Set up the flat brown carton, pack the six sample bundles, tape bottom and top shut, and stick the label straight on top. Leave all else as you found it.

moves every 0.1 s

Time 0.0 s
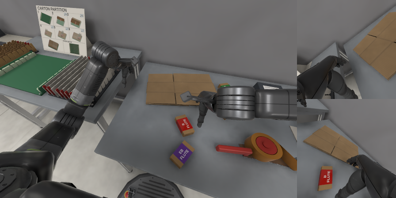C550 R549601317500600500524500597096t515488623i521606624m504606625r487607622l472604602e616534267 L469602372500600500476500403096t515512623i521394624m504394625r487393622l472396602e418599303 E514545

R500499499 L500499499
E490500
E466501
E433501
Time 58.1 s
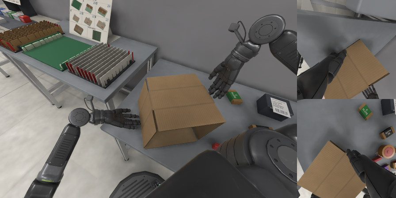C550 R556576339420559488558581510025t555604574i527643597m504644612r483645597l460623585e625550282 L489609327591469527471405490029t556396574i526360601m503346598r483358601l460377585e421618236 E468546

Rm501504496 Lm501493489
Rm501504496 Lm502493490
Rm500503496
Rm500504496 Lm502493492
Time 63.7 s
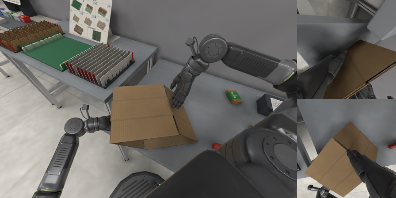C550 R515584332412545483544589508030t555604574i527643596m502654602r483644598l460623585e615549304 L482611324582450527453413485029t556396574i526358599m504346602r482354597l460377585e424622229 E468546

Rm503498503 Lr500501501
R508494502m505501499 L501502500499500504500i500497497
R524485505m507502496 L504500501497501508500m502491487
R538481507m505505493 L507499502496500511500i500496495
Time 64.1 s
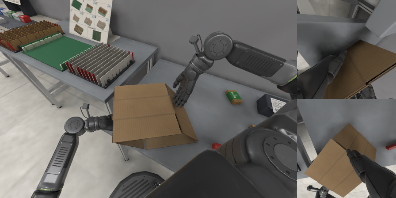C550 R520581333412545483544589508029t555604574i527643596m507653603r483644599l460623585e618549300 L483611325585454527456411487029t556396574i526358600m504347602r482355597l460377585e423621230 E468546

R543483508m500502496e515505470 L509499502496500513500
R543489508m496500500 L508500502496500513500i500498497m501491487
R544494509m496498503 L506501503497500511500i501497496
R544500509 L504502502497500509500m501491487
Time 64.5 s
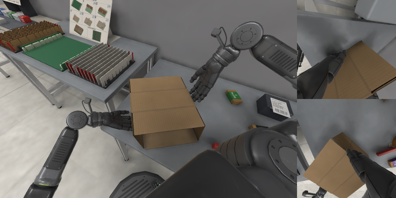C550 R539576336412544483543590508030t555604574i527643596m505655600r483644599l460623585e623551287 L487610326591469529470405491029t556396574i526358599m504348602r482355597l460377585e420618234 E468546

R544505508m499499502 L503502501498500507500m501490487
R532506506 Li500498498m501490486
R514503502 L499503500i500498498
L498504500499500502500i500498497m501491488
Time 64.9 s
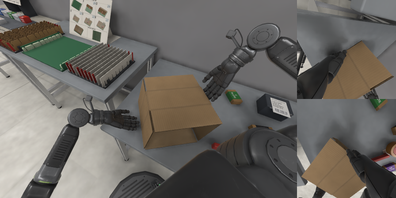C550 R553578339412544483543590508030t555604574i527643596m504654602r483644599l460623585e625551280 L488610326592474530475403492030t556396574i527356597m505347602r482355597l460377585e419617236 E468546

Lm501489486
Li500498498
Li500498498m501490487
Li500498497m501490485
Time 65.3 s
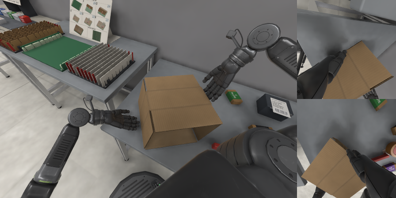C550 R553578339412544483544590508030t555604574i527643596m504654602r483644599l460623585e625551280 L489610326592475530476403493030t556396574i527355596m505347603r482355597l460377585e419617236 E468546

R498499501 Lm501491487
R497499501 Lm501490486
Li500499498
Li500499498
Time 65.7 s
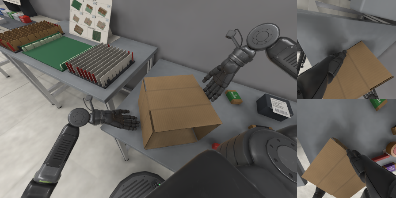C550 R553578339412544483544590508030t555604574i527643596m504654602r483644599l460623585e625551280 L489610326592475530476403493029t556396574i526357598m505347603r482355597l460377585e419617236 E468546

Lm500490485
Lm500489484
R500500501 Lm500490486
R506500502e500505499 Lm500492488
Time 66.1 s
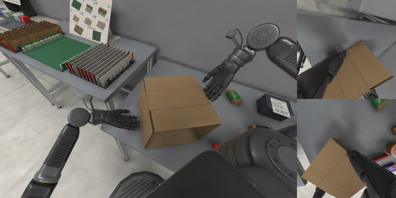C550 R553578339412544483544590508030t555604574i527643596m504654602r483644599l460623585e625551280 L489610326592475530476403493029t556396574i526359600m504347603r482355597l460377585e419617236 E468546

R512500503e501505496 Lm501490486
R515500503 Lm501489484
R514500502
R508500501
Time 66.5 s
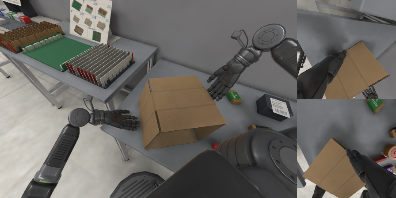C550 R559579340412544483543590508030t555604574i527643596m504654602r483644599l460623585e626552278 L489610327592475530476403493029t556396574i526359600m505347602r482355597l460377585e419617236 E468546

hold
hold
R496499500
R484497498 L496506499500500500500
